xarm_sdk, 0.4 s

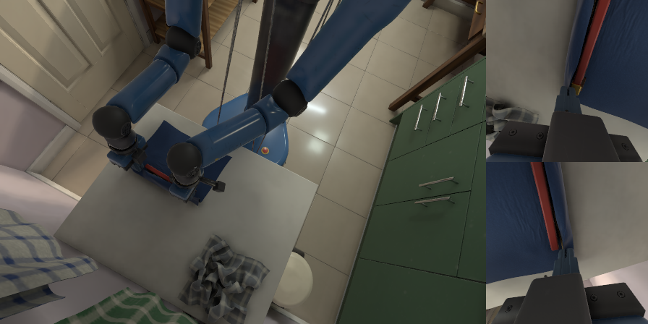R 555 -193 827, 19 0 -98, 98 0 19, 2. L 558 -6 831, 21 1 -98, -98 0 -21, 2. Base. Camera 605 140 1521, -30 -6 -95, -45 89 8
right.set_servo_cartesian([555.2, -193.4, 827.4, 168.8, -0.2, 90.1])
right.set_gripper_position(16)
left.set_servo_cartesian([558.5, -5.5, 830.7, -168.1, 0.3, -89.8])
left.set_gripper_position(17)
base.move(0.0, 0.0, 0.0)

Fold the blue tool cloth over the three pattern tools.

right.set_servo_cartesian([551.9, -193.3, 826.9, 168.4, 0.3, 90.0])
right.set_gripper_position(0)
left.set_servo_cartesian([555.7, -5.5, 830.4, -168.1, 0.3, -89.8])
left.set_gripper_position(0)
base.move(0.0, 0.1, 0.0)
